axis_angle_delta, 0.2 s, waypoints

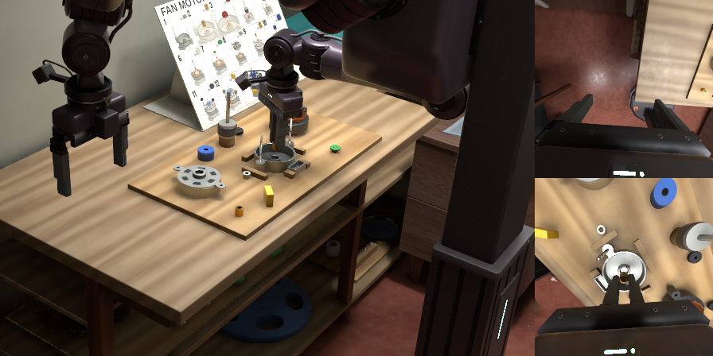R 435 -205 70, 0 0 -100, 89 -46 0, 15. L 401 369 251, 0 0 -100, 0 -100 0, 110. Base. Camera -479 1218 953, 47 -72 -50, -82 -57 6

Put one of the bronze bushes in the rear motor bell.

right position: 0.1 0.0 -2.5; gripper: 1.2
left position: 0.0 0.0 0.0; rotation: 0.54 -0.82 0.19 0.1
base: 0.0 -0.1 0.0
